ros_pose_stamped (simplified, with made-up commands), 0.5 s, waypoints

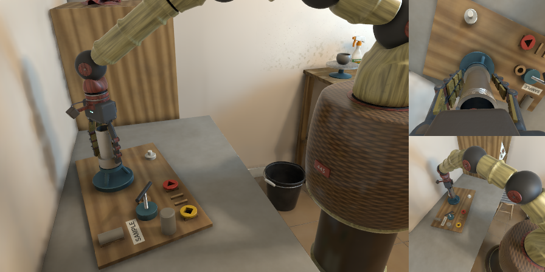R 761 -320 967, 0 0 -100, -51 86 0, 78. Base. Camera 751 545 1441, -30 -84 -46, -94 35 -2
pose: {position: {x: 0.7613, y: -0.3196, z: 0.9674}, orientation: {x: 0.265, y: -0.964, z: -0.001, w: 0.002}}
gripper: {position: 0.0785}
base: {forward: 0.0000, left: 0.0000, turn_left: 0.000}

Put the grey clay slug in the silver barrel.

pose: {position: {x: 0.7601, y: -0.3186, z: 1.0676}, orientation: {x: 0.511, y: -0.860, z: 0.001, w: -0.002}}
